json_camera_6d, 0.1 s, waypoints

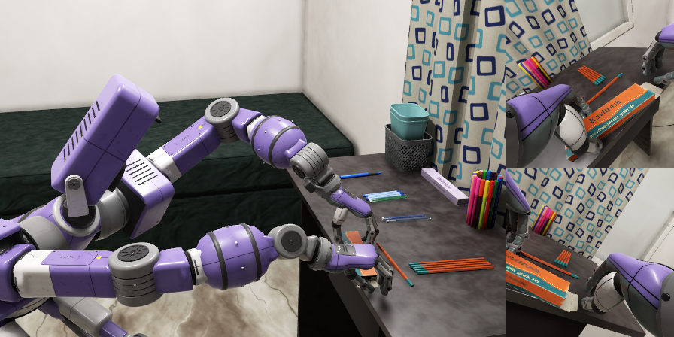R 254 240 1186, 50 77 40, 87 -44 -24, 10, tips 15 34 124, 21 60 125, 4 60 125, -12 60 122. L 238 178 1347, 3 97 23, -99 0 12, 41, tips 15 -17 124, 21 -73 125, 4 -71 125, -12 -69 121. Camera 729, -1 -91 -41
{"right": {"position": [0.254, 0.240, 1.186], "rotation": [0.010, -0.467, 0.884, 0.865, -0.439, -0.242], "gripper": 0.010, "thumb": [0.015, 0.034, 0.124], "index": [0.021, 0.060, 0.125], "middle": [0.004, 0.060, 0.125], "ring": [-0.012, 0.060, 0.122]}, "left": {"position": [0.238, 0.178, 1.347], "rotation": [-0.115, 0.235, -0.965, -0.993, 0.000, 0.118], "gripper": 0.041, "thumb": [0.015, -0.017, 0.124], "index": [0.021, -0.073, 0.125], "middle": [0.004, -0.071, 0.125], "ring": [-0.012, -0.069, 0.121]}}

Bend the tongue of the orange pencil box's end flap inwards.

{"right": {"position": [0.254, 0.244, 1.189], "rotation": [0.009, -0.468, 0.884, 0.866, -0.439, -0.241], "gripper": 0.011, "thumb": [0.015, 0.034, 0.124], "index": [0.021, 0.060, 0.125], "middle": [0.004, 0.060, 0.125], "ring": [-0.013, 0.060, 0.122]}, "left": {"position": [0.239, 0.179, 1.348], "rotation": [-0.114, 0.235, -0.965, -0.993, -0.002, 0.117], "gripper": 0.026, "thumb": [0.014, -0.033, 0.121], "index": [0.021, -0.065, 0.123], "middle": [0.004, -0.065, 0.123], "ring": [-0.013, -0.067, 0.121]}}
